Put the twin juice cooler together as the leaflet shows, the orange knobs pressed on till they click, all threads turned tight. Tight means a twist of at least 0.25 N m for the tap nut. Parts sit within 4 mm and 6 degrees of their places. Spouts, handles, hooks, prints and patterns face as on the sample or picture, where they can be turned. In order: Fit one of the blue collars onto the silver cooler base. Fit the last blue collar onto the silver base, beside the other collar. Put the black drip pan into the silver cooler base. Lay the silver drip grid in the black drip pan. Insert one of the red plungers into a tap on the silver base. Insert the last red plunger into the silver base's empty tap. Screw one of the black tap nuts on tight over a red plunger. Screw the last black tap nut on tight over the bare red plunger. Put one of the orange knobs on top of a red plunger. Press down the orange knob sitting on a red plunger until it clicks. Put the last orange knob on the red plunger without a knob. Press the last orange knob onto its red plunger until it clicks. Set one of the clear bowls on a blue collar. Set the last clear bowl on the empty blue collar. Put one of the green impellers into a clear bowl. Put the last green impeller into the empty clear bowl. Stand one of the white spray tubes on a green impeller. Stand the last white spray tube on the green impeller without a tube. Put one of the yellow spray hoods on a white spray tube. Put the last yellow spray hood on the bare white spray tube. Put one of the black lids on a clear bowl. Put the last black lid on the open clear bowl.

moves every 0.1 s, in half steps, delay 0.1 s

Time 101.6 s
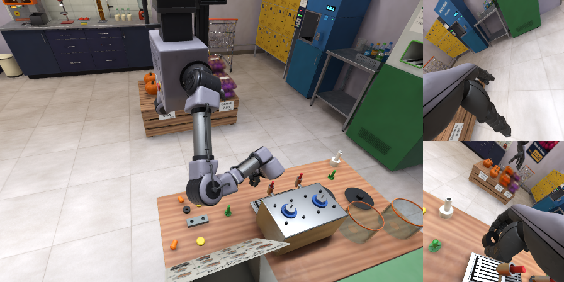C539 R564700425500600500484500599031t514523624i522568625m505569625r488542556l472539551e504636360 L523685583500600500435500424096t515512623i526395624m505394625r484394622l460398603e437663532

R613452547
R616460543t507542482l500501500
R622470534498498499500
R624482522
R627492509
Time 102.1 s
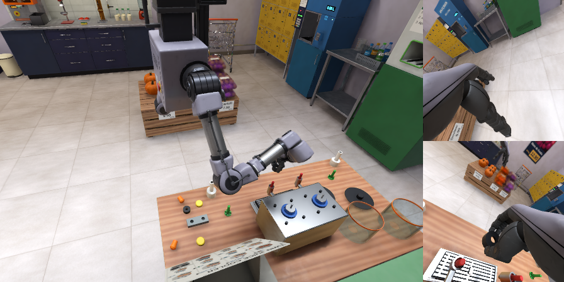C539 R594689437499600500484500599031t514523624i522568625m505569625r488542556l472540551e527653386 L523685584500600501435501424096t515512623i526395624m505394625r484394622l460398603e437663532

R626504498
R610522489500502497500
R587536485
R550546488498502499500
R522546493
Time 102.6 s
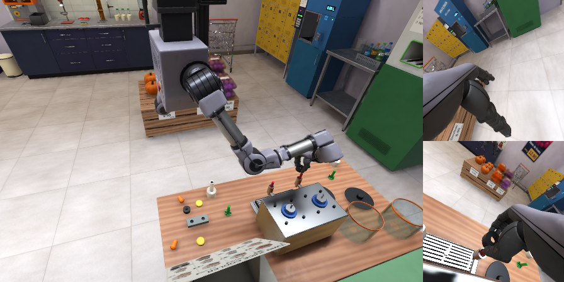C539 R623691437499600500484499599031t515523624i522568625m505569625r488542556l472540551e551648407 L523685584500600500435500424096t515512623i526395624m505394625r484394622l460398603e437663533

R505532497
hold
hold
hold
hold
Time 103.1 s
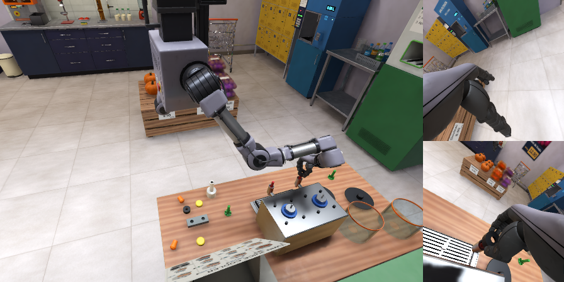C539 R626697436500600500484500599031t515523624i522568625m505569625r488542556l472540551e553646410 L523685584500600500435500424096t515512623i526395624m505394625r484394622l460398603e437663533

hold
R498502499
R498506499
R498508499
R500510500
R500512500
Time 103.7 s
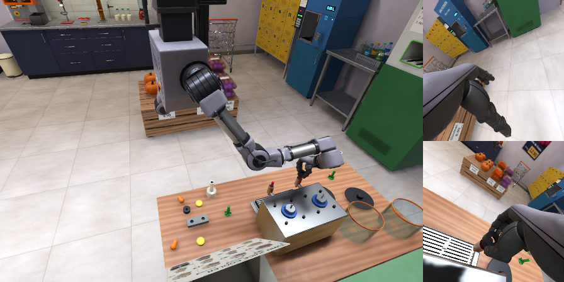C539 R626699436500600500484500599031t515523624i522568625m505569625r488542556l472540551e553647410 L523685584500600500435500424096t515512623i526395624m505394625r484394622l460398603e437663533

R500510500
R500510500
R500510500
R500510500
R500510500
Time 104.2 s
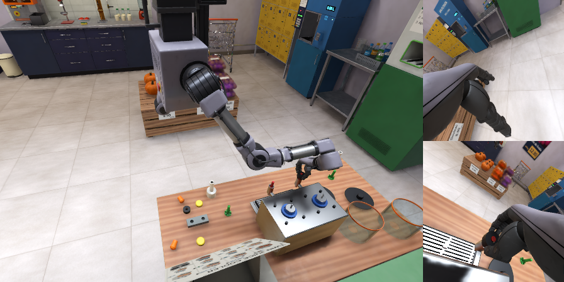C539 R625702436500600500484500599031t515523624i522568625m505569625r488542556l472540551e553647410 L523685584500600500435500424096t515512623i526395624m505394625r484394622l460398603e437663533

R500510500
R500510500
R500512500
R500512500
R500510500
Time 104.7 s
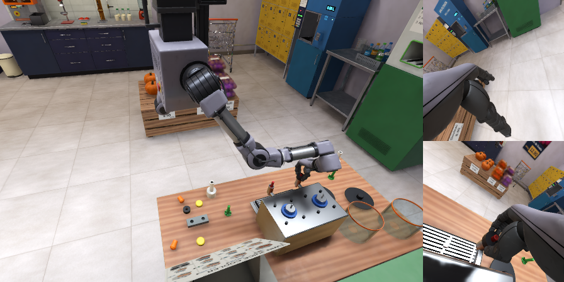C539 R625705436500600500484500599031t515523624i522568625m505569625r488542556l472540551e554647411 L523685584500600500435500424096t515512623i526395624m505394625r484394622l460398603e437663533

R500510500
R500510500
R500512500
R500508500
hold
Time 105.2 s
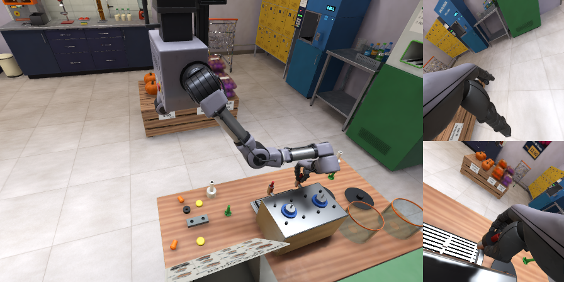C539 R626707436500600500484500599031t515523624i522568625m505569625r488542556l472540551e554647412 L523685584500600500435500424096t515512623i526395624m505394625r484394622l460398603e437663533

hold
R500506500500544500500t505539484i498480493m500480492r500501500
R500506500498588499500t504532489i499484495m500484494
R498506499498608499500t502527491i499486496m500486495
R500506500500612500500t502524493i499488497m500488496
R500506500501608498500t501521494i499489497m500489496
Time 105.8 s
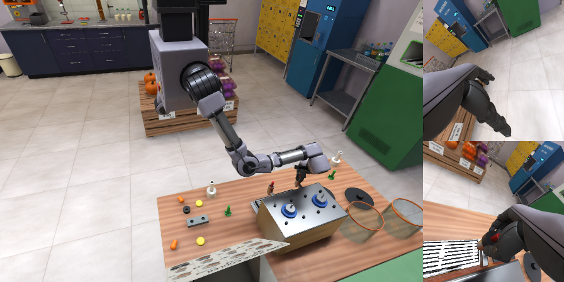C539 R626707436500600499533501594031t516523624i522569625m505569625r488543556l472540551e541654406 L523685584500600500435500424096t515512623i526395624m505394625r484394622l460398603e437663533

R500506500501610498500t501519495i499490497m500490497
R500506500500612497500t501518496i499491498
R501504498498612499500t501517496m500491497
R500504497498612499500i500492498
R500506497498610499500t501517497m500492498
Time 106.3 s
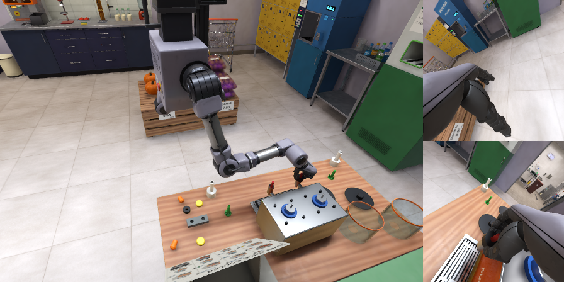C539 R626707437500600500597500525032t516521624i522568625m505569625r488543556l472540551e524663416 L523685584500600500435500424096t515512623i526395624m505394625r484394622l460398603e437663533

R500506497498612499500i500493498
R500504497499608502500t500516497
R498504499499610502500i500494499m500493498
R498506499497610500500
R498506499497610500500
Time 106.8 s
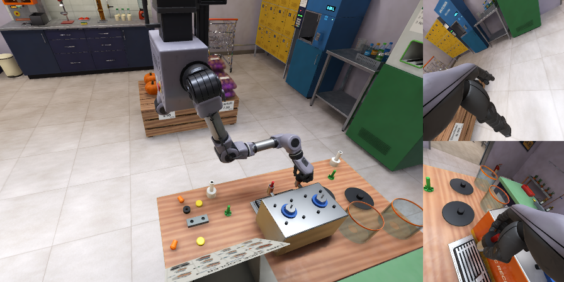C539 R627707436499600501575501434032t515521624i522568625m505568625r488543556l472540551e528662437 L523685584500600500435500424096t515512623i526395624m505394625r484394622l460398603e437663532

R497504497500610500500
R497504497500610500500
R497506497499608502500
R497504497499598502500
R498504499499590502500
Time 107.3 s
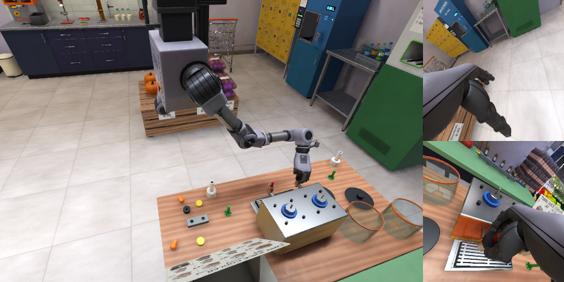C539 R627707436501600500487501401032t514521624i522568625m505569625r488543556l472540551e550648447 L523685584500600500435500424096t515512623i526395624m505394625r484394622l460398603e437663533

R498504499499572502500
R498504499502540501500
R497504500t505515497
R497504500500502500500
hold
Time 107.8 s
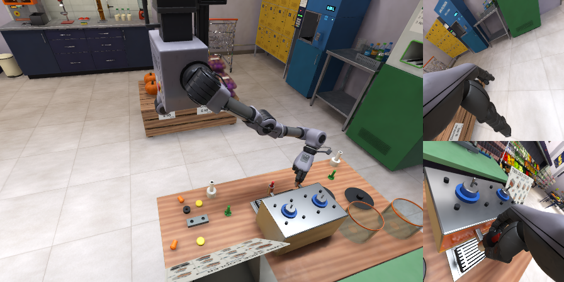C539 R627707436500600500442500419032t513522624i522568625m505570625r488543556l472540551e565632449 L523685583500600500435500424096t515512623i526395624m505394625r484394622l460398603e437663533

R498504499
hold
hold
R500500500
hold
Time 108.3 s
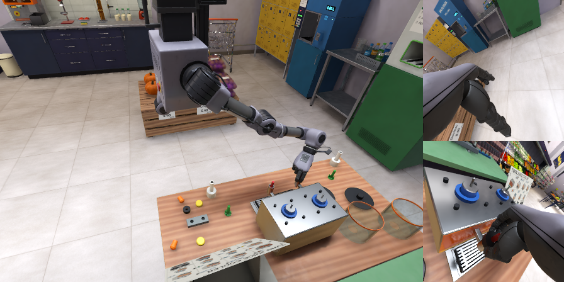C539 R626707436500600500442500419032t515522624i522569625m505569625r488543556l472540551e565632449 L523685584500600500435500424096t515512623i526395624m505394625r484394622l460398603e437663533

hold
hold
R500500500
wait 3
R500502500t501512498i500495499m500494499
R501504498500498500500t500504500i500498500m500498500
R501504498500496500500t500499500i500501500m500501500
R500504500500488500500
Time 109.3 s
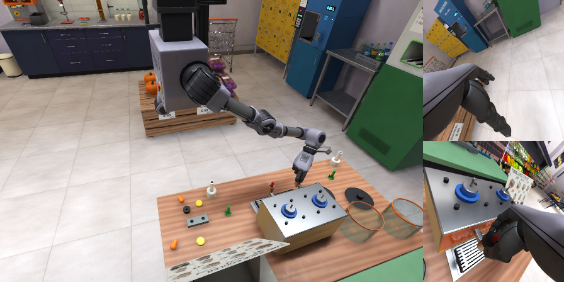C539 R626707436500600500442500418033t515521624i522569626m505570626r488543556l472540551e565632449 L523685584500600500435500424096t515512623i526395624m505394625r484394622l460398603e437663533

R500506500500458500500t501499500i500501500m500501500
R500504500500424500500i500501500m500501500
R499502502500402500500t500497500i500503500m500503500
R499500502500390500500t500496500i500504500m500504500
R499500502500384500500
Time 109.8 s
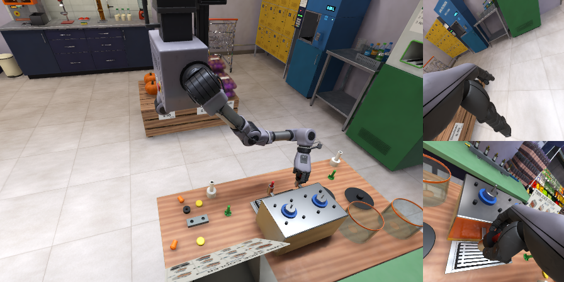C539 R627708436500600500495500400039t516519625i523572626m505573626r488543556l472540551e551647447 L523685584500600500435500424096t515512623i526395624m505394625r484394622l460398603e437663533

R499500502500384500500t500499500i500503500r500498504l500498504
R499500502498382499500t499501500r500499505l501497505
R498500499500384497500r500499505l501498506
R497500500501384498500r500499505l500499505
R498498499501382498500t500501500r500499505
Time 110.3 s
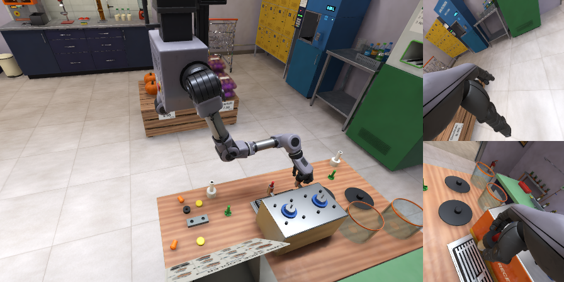C539 R626708436499600500583501445043t515517625i523576626m505575626r488542561l473538557e527662436 L523685584500600500435500424096t515512623i526395624m505394625r484394622l460398603e437663533

R500496500501382498500r500499504
R498498499501384498500r500499503
R499498502501382498500
R499498502501384498500
R500496500503384500500
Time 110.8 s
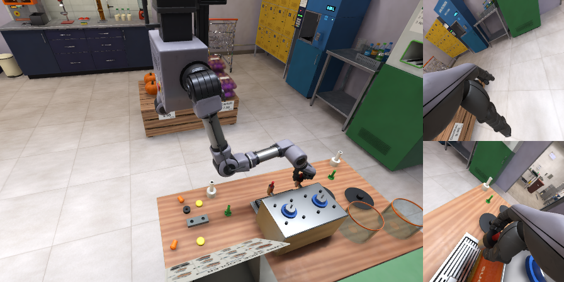C539 R626708437500600499589501545043t515518625i523576626m505575626r489540566l473538559e524663415 L523685583500600500435500424096t515512623i526395624m505394625r484394622l460398603e437663533

R500496497502384501500
R500496497503382500500
R500498500504382501500
R500498500502386501500
R501496498502388501500
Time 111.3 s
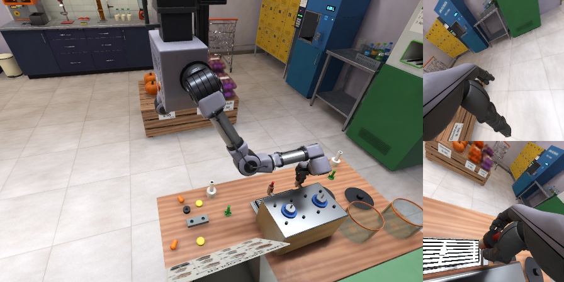C539 R626708436500600499507501600043t515518625i523576626m505575626r489540566l473538559e545652407 L523685583500600500435500424096t515512623i526395624m505394625r484394622l460398603e437663533

R500496500502410501500
R499494502500452503500
hold
R497500500499498502500
R500500500
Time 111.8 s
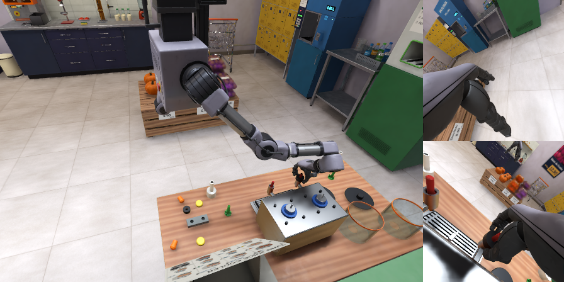C539 R625708436500600500458500591043t515518625i523576626m505575626r489540566l473538559e562640419 L523685584500600500435500424096t515512623i526395624m505394625r484394622l460398603e437663533

Rt500504500i500496500m500495500
R501500498500502500500t500505500i499494500m500494500
R501498498500504500500t500505500m500494500
R502498501500506500500t500505500i499494500m500498500
R500500500500530500500t500501500i500498500m500497499
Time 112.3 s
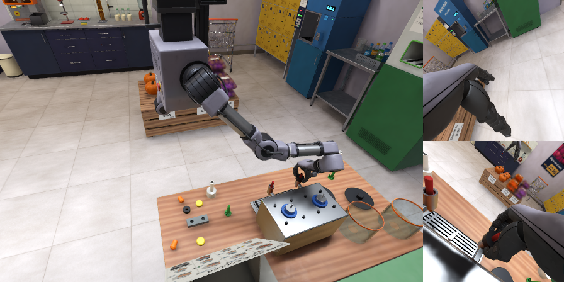C539 R626707436500600500459500591035t515521625i523571626m505572626r489540566l473538559e562640418 L523685584500600500435500424096t515512623i526395624m505394625r484394622l460398603e437663533

R503500500500572500500t501507499i500496499m500495498r500500499
R500500500501604498500t501513497i500494498m500493497r500500497l500500498
R500500500501614498500t501515496i499492498m500491497
R500500500501618498500r500500497l500500497
R502500501501616498500r500500497
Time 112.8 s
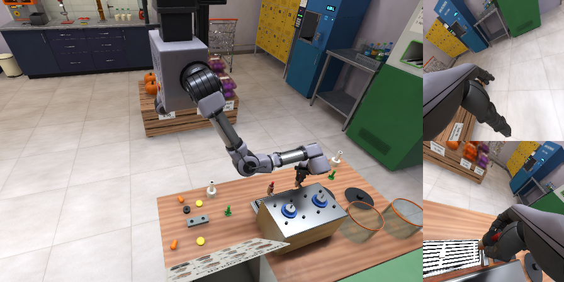C539 R626708436499600499533501595033t515523624i523570625m505571626r489540564l473538557e544653407 L523685584500600500435500424096t515512623i526395624m505394625r484394622l460398603e437663533

R502500501501616498500t501513497l500500498
R502498501500618497500r500500497l500500498
R501498498498618499500
R501500498498616499500r500501497l500501498
R501500498498618499500
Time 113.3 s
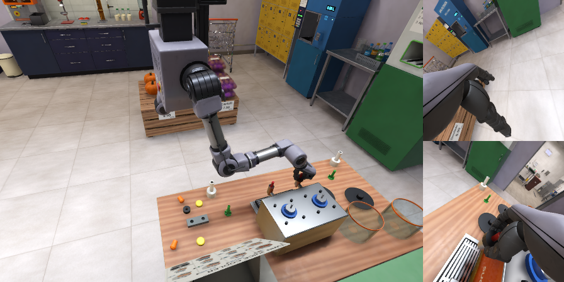C539 R626708436499600501598501519033t515523624i523570626m505571626r489540560l473538554e524663415 L523685584500600500435500424096t515512623i526395624m505394625r484394622l460398603e437663533

R501498498497614500500r500501498l500501498
R501498498497616500500
R501500498497618500500r500501498l500501498
R501500498497614500500
R501498498499616502500
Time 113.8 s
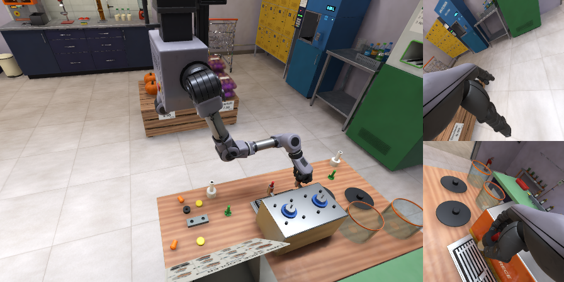C539 R626708436500600501566501425032t515522624i523570625m505570626r488542557l473539552e527662437 L523685584500600500435500424096t515512623i526395624m505394625r484394622l460398603e437663533

R500498500499616502500
R500498500499618502500
R498498499499610502500
R500498497500600500500
R500500500500586500500
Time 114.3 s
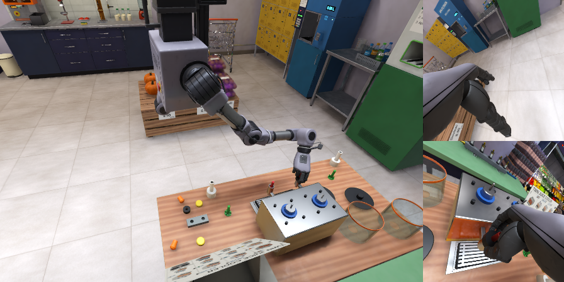C539 R626708436500600500471500404033t515522624i522569625m505570626r488542556l472539551e552646447 L523685584500600500435500424096t515512623i526395624m505394625r484394622l460398603e437663533

R498498499500558500500
hold
R498498499502504501500
R500498500
hold
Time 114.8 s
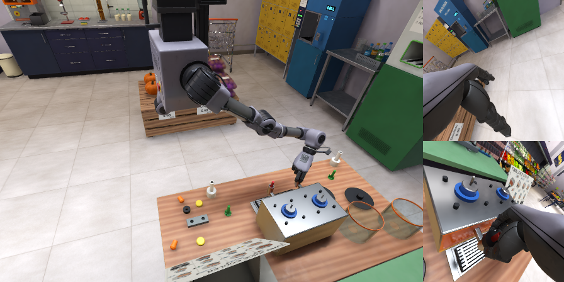C539 R626708436500600500441500419033t515522624i522569625m505570626r488542556l472539551e565632449 L523685584500600500435500424096t515512623i526395624m505394625r484394622l460398603e437663533

hold
Rt501512498i500494499m500494498r500501500l500501500
R500498500500498500500t500505499i500498499m500497499
R500498500500496500500t500499500i500501500m500501500r500499500l500499500
R500500500500488500500r500499500l500499500
R502500501500456500500i500501500m500501500
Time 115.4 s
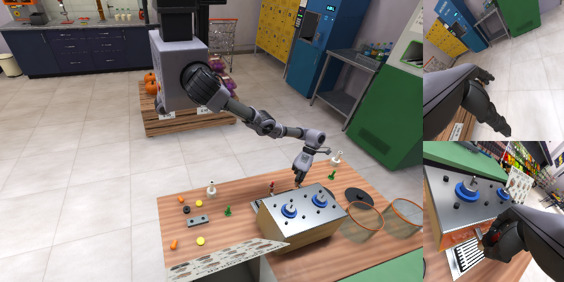C539 R626708436500600500442500418034t515521624i523570625m505570626r488543556l472540551e565633449 L523685584500600500435500424096t515512623i526395624m505394625r484394622l460398603e437663533

R502500501500422500500t500499500i500501500m500501500
R497502503500402500500t500498500i500502500m500502500
R499502502498392499500t500495500i500504500m500504500
R499502502498388499500t500497500
R498500499498390499500t500499500i500503500r500500502l500500501
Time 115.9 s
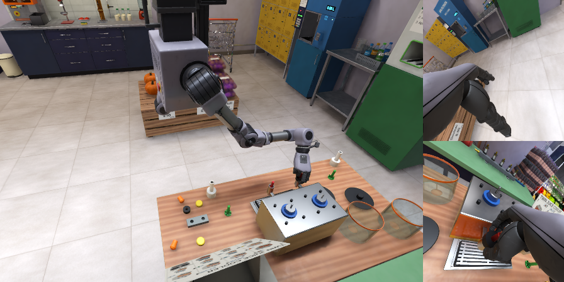C539 R626708436500600501505501400040t515518624i523573626m505574626r488542556l472539551e545651446 L523685584500600500435500424096t515512623i526395624m505394625r484394622l460398603e437663533

R498500499500392497500r500499505l500499504
R500500500501390498500t500501500r500499505l500499505
R500500500501390498500r500499506l500499505
R501500498501390498500m500500499r500499505l500499504
R500500500501390498500r500499504l500500503
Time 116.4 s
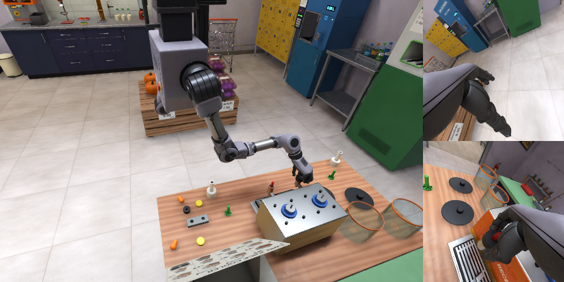C539 R626708436499600500586501448043t515517624i523576626m505576626r489541561l473538556e525663434 L523685584500600500435500424096t515512623i526395624m505394625r484394622l460398603e437663533

R500500500501390498500r500500503l500500502
R500500500501390498500
R500498500501390498500
R500498500503390500500
R501498498503390500500
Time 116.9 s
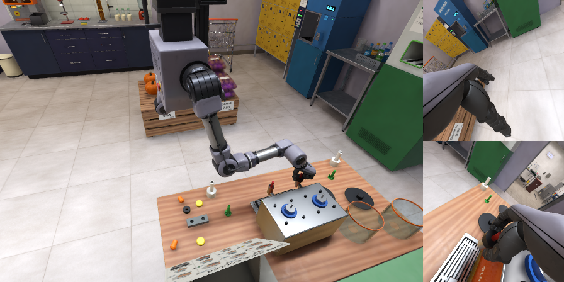C539 R626708436500600499591501542043t515518624i523576626m505576625r489540566l473538559e525662413 L523685584500600500435500424096t515512623i526395624m505394625r484394622l460398603e437663533

R501498498502390501500
R501498498502392501500
R501498498503392503500
R501498498503392503500
R501498498502396501500
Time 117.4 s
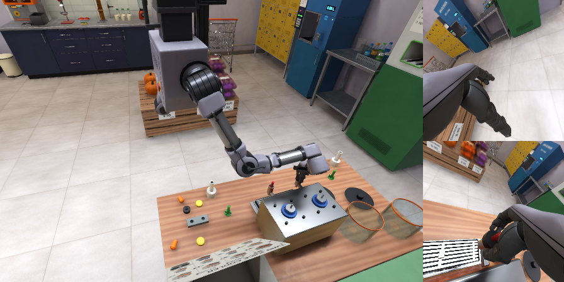C539 R626708436501600499515501599043t515518624i523576626m505576625r489540566l473538559e545652407 L523685584500600500435500424096t515512623i526395624m505394625r484394622l460398603e437663533

R502498501502406501500
R499498502500424503500
R499496502500456503500
hold
hold
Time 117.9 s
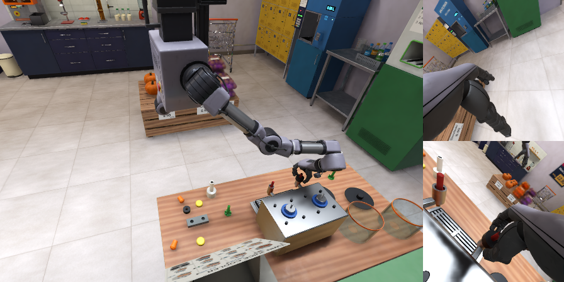C539 R626708436501600501446500584043t515518624i523576626m505576625r489540566l473538559e566636422 L523685584500600500435501424096t515512623i526395624m505394625r484394622l460398603e437663533

R499500502
hold
hold
Rt500503500i500497500m500498500
R500500500500502500500t500505500i499494500m500496500
R500500500500504500500m500496500
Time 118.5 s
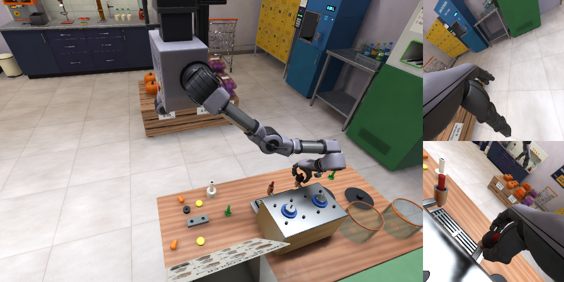C539 R626708436500600500446500584043t515518624i523575626m505576625r489540566l473538559e567635422 L523685584500600500435500424096t515512623i526395624m505394625r484394622l460398603e437663533

R500500500500512500500t500504500i499494500m500496500
R500502500500542500500t500499500i499494500m500496500
R500502500500574500500i500499500m500495500
R498502499500594500500t500502499i500497499m500499500
R498500499500604500500t500509498i500495498m500498499r500500499l500500499
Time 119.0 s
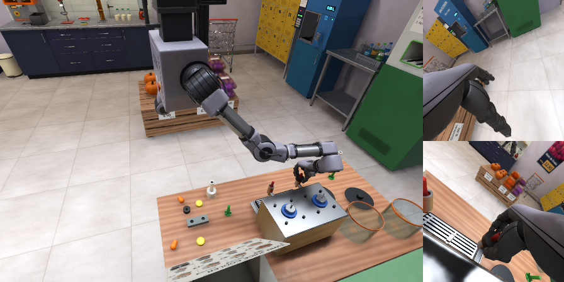C539 R626708436500600500472500596035t515520625i522570626m505571625r489540566l473538559e558644415 L523685584500600500435500424096t515512623i526395624m505394625r484394622l460398603e437663533

R500500500500608500500t501514497i499492498m500495498r500500497l500500497
R500502500501612498500t501515498i499491498m500493498
R501500498500610497500t502514498i499491498m500493498r500500497
R500500500500610497500r500500497l500500498
R503500500500610497500i499490498l500500498
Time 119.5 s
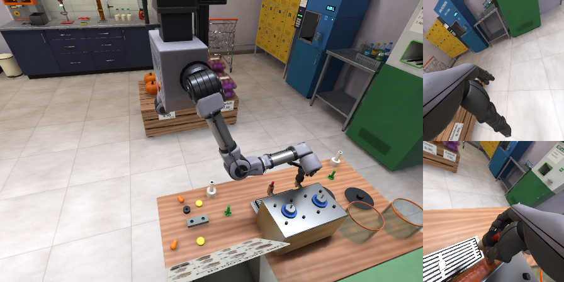C539 R626708436499600499562501578033t514523624i522570625m505571625r489540563l473538556e533658406 L523685584500600500435500424096t515512623i526395624m505394625r484394622l460398603e437663533

R501500498500612497500r500500497l500500498
R501500498498612499500r500500497l500501498
R501502498498608499500
R501502498497610500500r500501497l500501498
R501500498497610500500
